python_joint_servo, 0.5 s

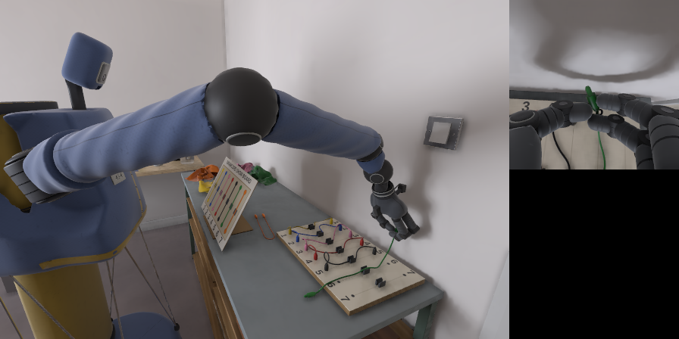R joints 112 30 -126 75 -46 9 -144, 1077 -253 123, 45 12 -88, 25 -97 0, 0, tips 0 -14 159, 15 12 160, -15 2 159. Torso joints 563. Base. Camera 519 -889 566, 13 95 -29, 99 -14 -1
arm.servo_j([1.952, 0.524, -2.205, 1.310, -0.798, 0.157, -2.511])
arm.gripper.move(0.000)
arm.move_thumb(0.000, -0.014, 0.159)
arm.move_index(0.015, 0.012, 0.160)
arm.move_middle(-0.015, 0.002, 0.159)
torso.move(0.563)
base.move(0.000, 0.000, 0.000)

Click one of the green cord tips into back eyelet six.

arm.servo_j([1.982, 0.520, -2.198, 1.300, -0.826, 0.184, -2.516])
arm.move_thumb(0.000, -0.013, 0.158)
arm.move_index(0.015, 0.009, 0.159)
arm.move_middle(-0.015, 0.003, 0.159)
